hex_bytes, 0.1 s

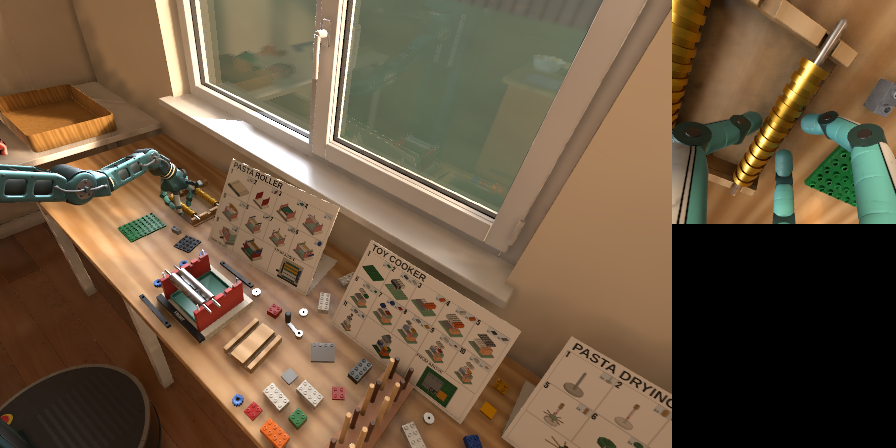R -495 885 1078, 0 100 0, -64 0 -77, 42, tips 0 -33 152, 24 14 152, -23 13 152. Base. Camera 918, 6 64 76, 99 -10 0

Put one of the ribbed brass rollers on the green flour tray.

800800800800800800BFF8008008007EA7F380080E7F8800800800800
